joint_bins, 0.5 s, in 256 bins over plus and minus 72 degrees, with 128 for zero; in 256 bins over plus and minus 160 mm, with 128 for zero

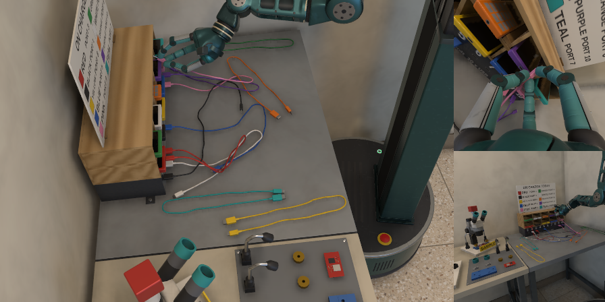R joints 2 6 86 50 -65 12, 600 94 169, 92 21 -34, 36 -81 47, 11, tips 0 -9 153, 18 10 155, -10 6 152. Torso joints 765. Base. Camera 245 1081 1058, 13 -61 -78, -99 -14 -6

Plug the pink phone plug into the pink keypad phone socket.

128 126 137 126 123 134 0 128 124 129 128 127 128 128 128 128 128 128 128 128
